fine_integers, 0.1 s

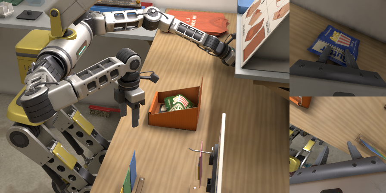R 365 -295 155, 0 0 -100, 71 -71 0, 60. L 753 399 26, 81 21 -54, 25 -97 0, 46. Base. Camera 631 -1392 950, -16 83 -53, 98 20 1
36474,-29550,15530,-28989,-12036,-24,5970,75284,39894,2650,-26399,-3347,-14347,4571,0,0,0

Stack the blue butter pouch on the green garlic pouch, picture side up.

36479,-29526,15529,-28989,-12036,-18,5970,71913,39185,2344,-27124,-3412,-13083,4571,-6,1,-2
